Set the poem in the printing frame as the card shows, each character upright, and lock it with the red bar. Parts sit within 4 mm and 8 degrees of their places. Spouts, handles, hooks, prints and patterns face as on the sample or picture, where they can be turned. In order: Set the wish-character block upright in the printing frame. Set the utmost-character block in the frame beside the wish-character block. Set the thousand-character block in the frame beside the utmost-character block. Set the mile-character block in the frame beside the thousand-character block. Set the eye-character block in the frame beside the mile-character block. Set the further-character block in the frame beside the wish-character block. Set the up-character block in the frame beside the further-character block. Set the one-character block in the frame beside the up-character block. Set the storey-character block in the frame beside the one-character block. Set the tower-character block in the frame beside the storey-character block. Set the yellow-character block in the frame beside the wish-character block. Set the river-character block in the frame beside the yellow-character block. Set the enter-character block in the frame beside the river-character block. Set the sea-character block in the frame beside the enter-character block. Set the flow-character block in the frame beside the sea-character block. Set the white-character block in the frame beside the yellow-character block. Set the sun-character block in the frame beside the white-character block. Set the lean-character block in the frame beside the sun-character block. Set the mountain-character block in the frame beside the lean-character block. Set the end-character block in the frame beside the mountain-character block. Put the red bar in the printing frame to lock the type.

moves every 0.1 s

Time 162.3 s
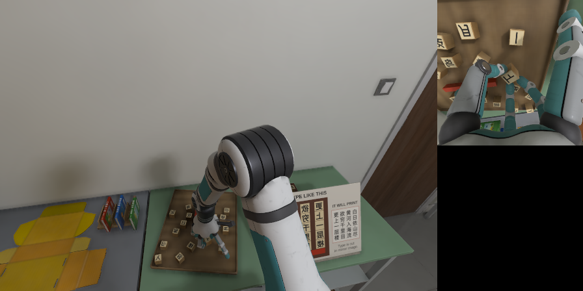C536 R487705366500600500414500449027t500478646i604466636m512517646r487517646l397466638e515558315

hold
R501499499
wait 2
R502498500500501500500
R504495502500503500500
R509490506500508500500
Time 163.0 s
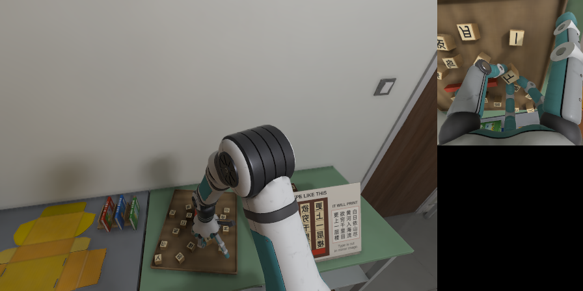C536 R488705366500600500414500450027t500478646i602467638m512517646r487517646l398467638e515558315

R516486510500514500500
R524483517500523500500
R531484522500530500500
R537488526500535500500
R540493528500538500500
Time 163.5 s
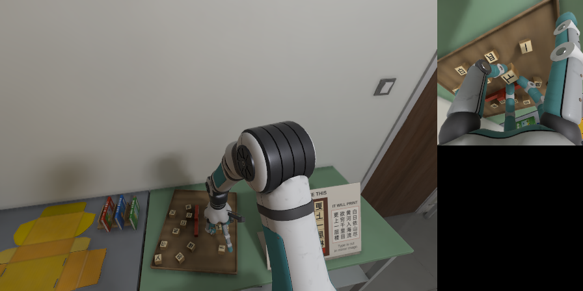C536 R501697376500600500400500493027t500478646i602467638m512517646r487517646l398466638e523556315

R542497529500540500500
R543499529500540500500
R543500528500540499500
R544499527500540499500
R544499527501540500500
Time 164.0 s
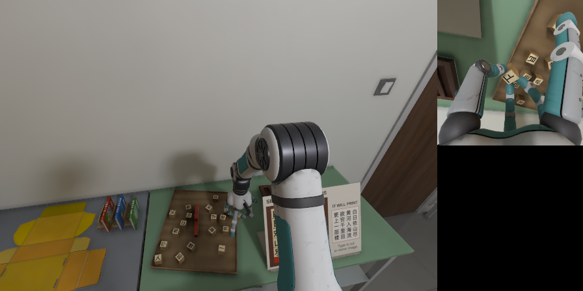C536 R523697392500600499422501563027t500478646i602467638m512517646r487517646l398466638e533560323

R544499527501540500500
R544499527500540500500
R544499526500540499500
R545499526500540499500
R545499526501540500500
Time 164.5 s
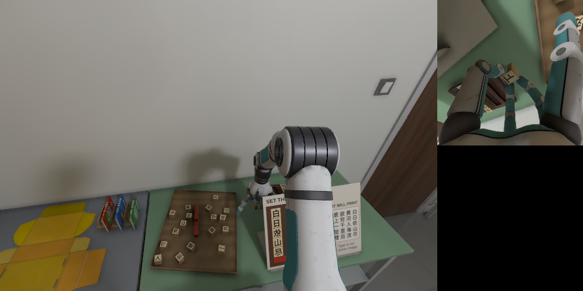C536 R544697405500600499478501598027t500478646i602467638m512517646r487517646l398466638e543566330

R545499526501541500500
R545499525500540500500
R546499525500540500500
R546499524501540499500
R546499524501540499500
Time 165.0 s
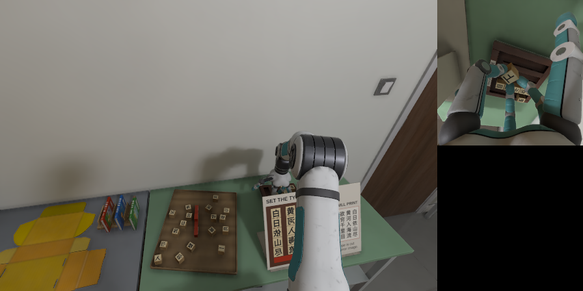C536 R571697420500600500557500582027t500478646i602467638m512517646r487517646l398466638e554577338

R546500524500540500500
R546501523500539500500
R544503522500537499500
R537506519501532499500
R530510515501526500500
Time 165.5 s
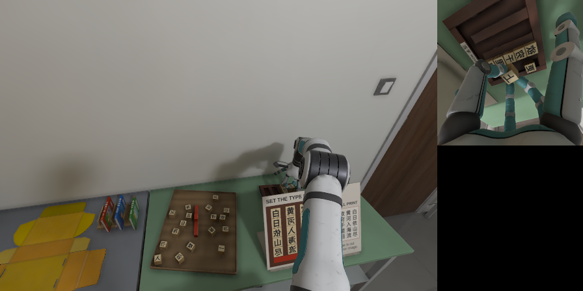C536 R592698432500600499595500533027t500478646i602467638m512517646r487517646l398466638e565594345

R521512510501518500500
R512515505501511499500
R505515502
R501513500
R500510499500500500500
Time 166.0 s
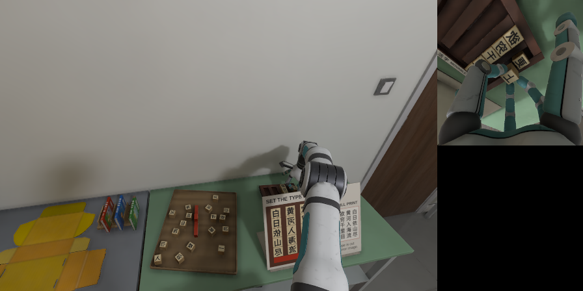C536 R600706436500600500600500509027t500478646i602467638m512517646r487517646l398466638e568604347

R499508499
R500504499
hold
R500499499
R499499499
hold
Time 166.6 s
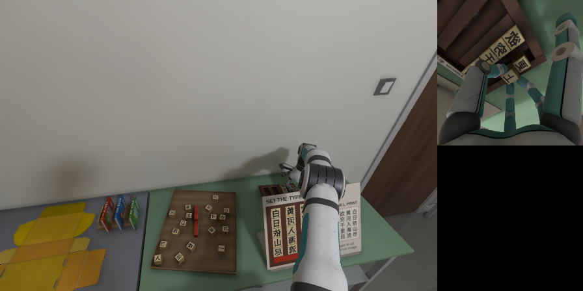C536 R600709436500600500600500509027t500478646i602467638m512517646r487517646l398466638e568606348

hold
hold
hold
R499499499
R498499499
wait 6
R500498498
R500499497
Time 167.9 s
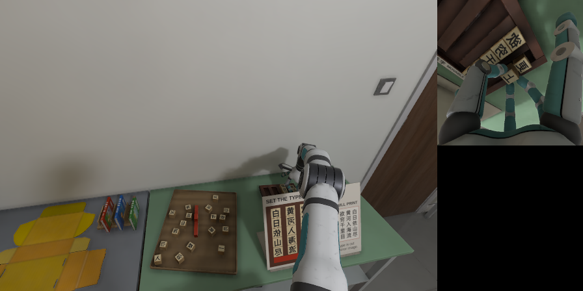C536 R600709436500600500600500509027t500478646i602467638m512517646r487517646l398466638e568606348

hold
R499500498
R499502499
R500503499
R500504499
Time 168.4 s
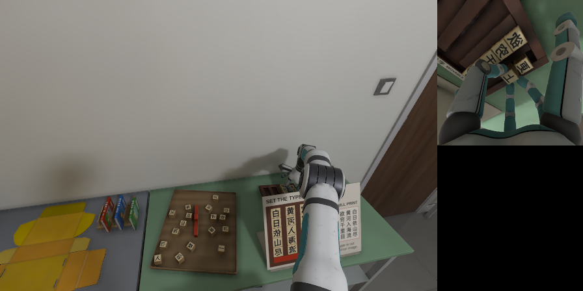C536 R600710436500600500600500509027t500478646i602467638m512517646r487517646l398466638e568606348

R500504500
R499503501
R499502502
R499500503
R499499505
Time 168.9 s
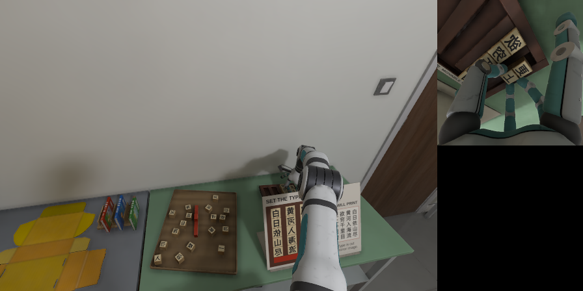C536 R600712437500600500600500509027t500478646i602467638m512517646r487517646l398466638e568609349

R499498507
R499499506
R499499504
hold
R499498500
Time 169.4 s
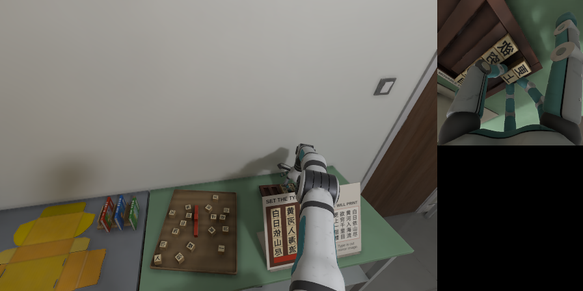C536 R600712440500600499600500509027t500478646i602467638m512517646r487517646l398466638e568614350

hold
hold
hold
Rt500502500r500499500l498499498
R500498499t500499500m500499500r500499500l499500500
Rm500501500r500501500
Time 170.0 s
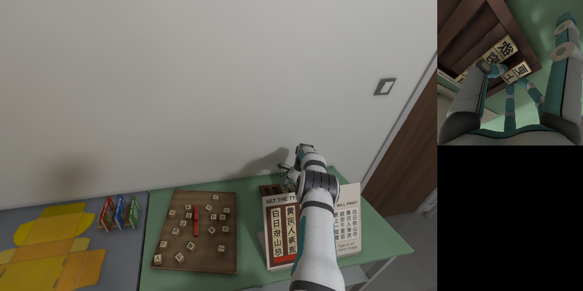C536 R599712440500600500600500509027t500478647i602467638m512517646r487518647l398467639e568614350

Rm501501500r499501500
Rt500499500m501502500
R499497499t500499500r499501500
R499492499
R498487498t500499500i505498496m501501500r499502500l495498496
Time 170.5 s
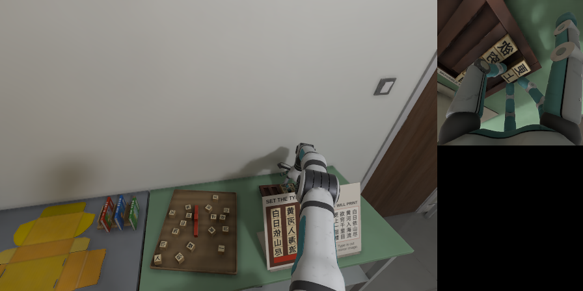C536 R599711440500600500600500509031t500476647i602467638m513519646r486519647l397467638e568613349

R495481495t500497500i508498494m503503500r497504500l493498494
R489478492t500497500i509497493l492498494
R479477486501501500500i506498494l494498495
R468479480500502500500i504499496
R458483473500502500500t500499500
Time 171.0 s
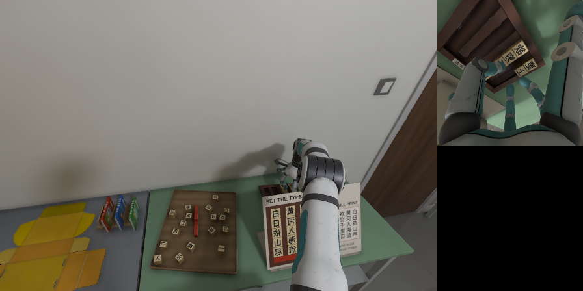C536 R593702436500600500600500508039t500473647i610464632m516522646r484522647l389464631e563595345

R451489469500503500500i502499498l499500499
R447494465500503500500i502499498l499500499
R445498463499503501500
R444499462499503501500i504499496
R445499462499504500500
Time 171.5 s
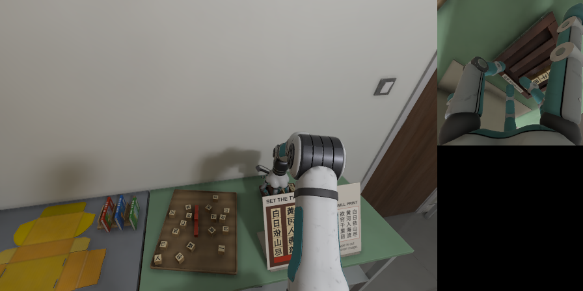C536 R563698417500600500600500502040t500472647i609464633m516522646r483523647l387464629e550574336

R446499461500504500500
R447500460500504501500i503499498
R449499458499503501500
R450499458499503501500i503499497
R450499457500504501500
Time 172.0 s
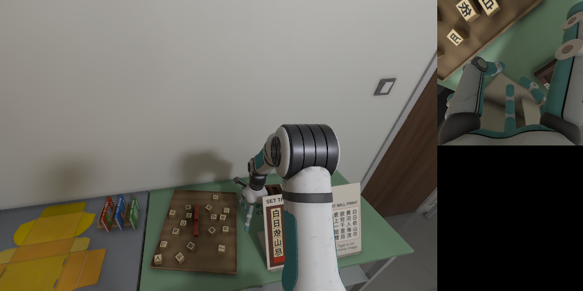C536 R535698396500600500600500495040t500472647i611464631m516522646r483523647l387464629e538561325

R451500455500504500500
R454501453499504500500
R456502453499504501500
R461506455499504501500
R467510459500503501500
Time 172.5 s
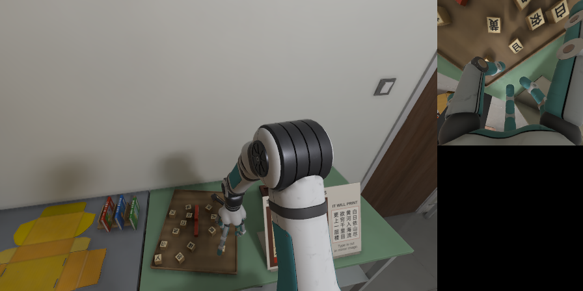C536 R513699374501600500599499488040t500472647i612463629m516522646r483523647l387464629e527554314

R475514467500503501500
R483516476
R491516486
R496513493
R500507497
